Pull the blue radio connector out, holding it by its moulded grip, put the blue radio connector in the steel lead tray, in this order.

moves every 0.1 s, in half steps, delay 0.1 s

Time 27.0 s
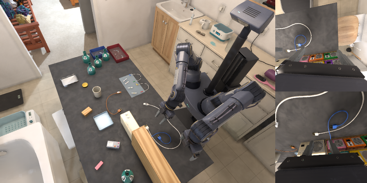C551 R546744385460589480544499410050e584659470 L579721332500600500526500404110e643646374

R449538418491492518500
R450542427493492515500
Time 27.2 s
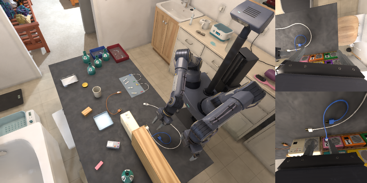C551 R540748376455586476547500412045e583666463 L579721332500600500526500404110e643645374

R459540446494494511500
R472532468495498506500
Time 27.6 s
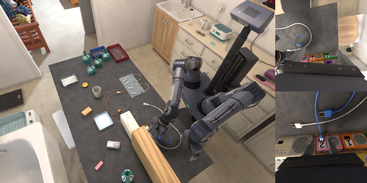C551 R533756366451582472550500413045e581678453 L579721332500600500526500404110e643645374

hold
hold
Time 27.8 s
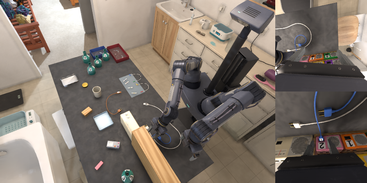C551 R532757365450582472550500413045e581679452 L579721332500600500526500404110e643645374

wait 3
R502496504
hold
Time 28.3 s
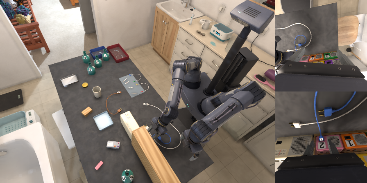C551 R532757365450582471550500413045e581679452 L579721332500600500526500404110e643645374

hold
hold
R498506499
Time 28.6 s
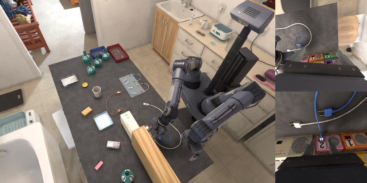C551 R532757365450582471550500413045e581679452 L579721332500600500526500404110e643645374

R492516497
R488526493
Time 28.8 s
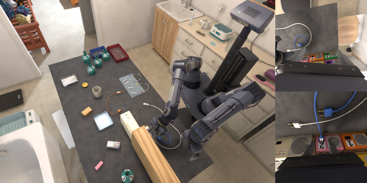C551 R532758365450582471550500413045e581679452 L579721332500600500526500404110e643645374

R486528492
R486524492
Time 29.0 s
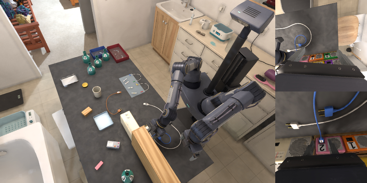C551 R530761364450582472550500413045e580682451 L579721332500600500526500404110e643645374

R489520494
hold
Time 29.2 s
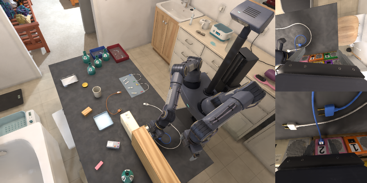C551 R528763363450582472550500413045e580685449 L579721332500600500526500404110e643645374

hold
hold
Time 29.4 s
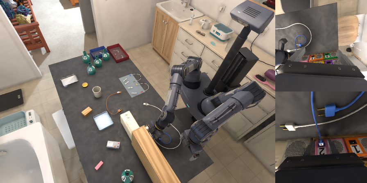C551 R528765363450582472550500413045e579687449 L579721332500600500526500404110e643645374

R502498501500500500460
R502498501500500500460
R502498501500500500460
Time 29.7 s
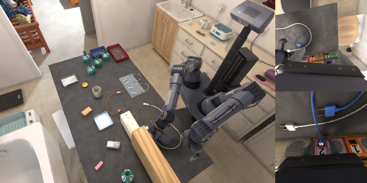C551 R528764363450582472550500413045e579687449 L579721332500600500526500404110e643645374

hold
R502498504499500502464
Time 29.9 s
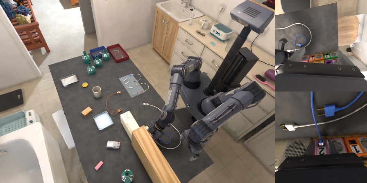C551 R528764362450582472550500413036e579687449 L579721332500600500526500404110e643645374

hold
R503500502500500500500
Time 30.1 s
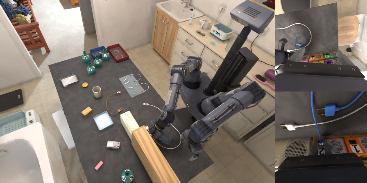C551 R528764362450582471550500413017e579687449 L579721332500600500526500404110e643645374

hold
hold
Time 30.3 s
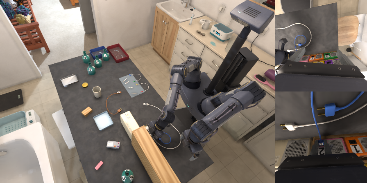C551 R528764362450582471550500413017e580687449 L579721332500600500526500404110e643645374

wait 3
R510498507
R519498512
R528498516
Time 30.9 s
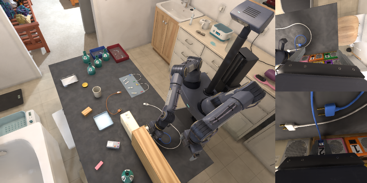C551 R528764363450581471550500413017e580686449 L579721332500600500526500404110e643645374

R535498520 L504496505
R539498522
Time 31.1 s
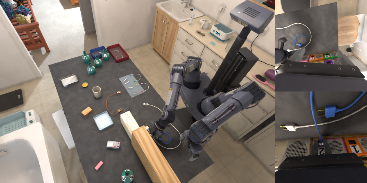C551 R529764363449581471550500413017e580684449 L578722332500600500526500404110e643645374

R525498517
R510500510
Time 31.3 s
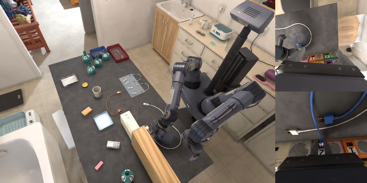C551 R533764365450582471550500413017e582681450 L579721333500600500526500404110e643645374

hold
hold
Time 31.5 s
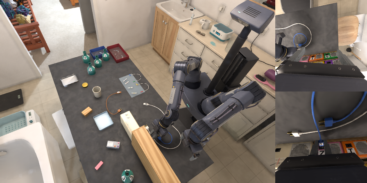C551 R535765366450582471550500413017e582680450 L579721332500600500526500404110e643645374

hold
R516492502
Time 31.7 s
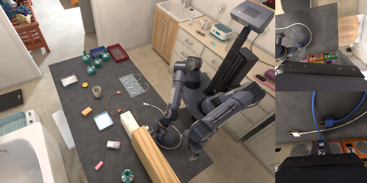C551 R534765366450582472550500413017e582680451 L579721332500600500526500404110e643645374

R534484506
R557468508499500502500
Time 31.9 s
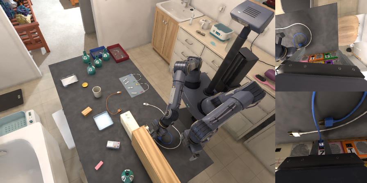C551 R535764366450582471550500413017e583680451 L579721332500600500526500404110e643645374

R567452508499500504500
R557428508497504508500e539452515
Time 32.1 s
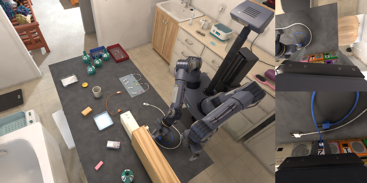C551 R541761367450582471550500413017e586675451 L579721332500600500526500404110e643645374

R537408508496506512500
R516396505495506514500
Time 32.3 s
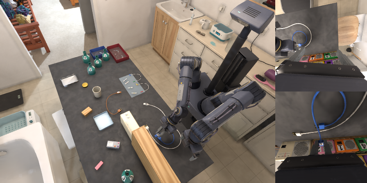C551 R547754367447580471549500413017e591670453 L579721332500600500526500404110e643646374

R507388500493506515500
R500388500492508517500
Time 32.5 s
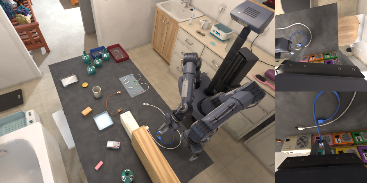C551 R549744368443576470547501412017e595665455 L579721332500600500526500404110e643646374

R499388502492508517500
R500390503492508517500
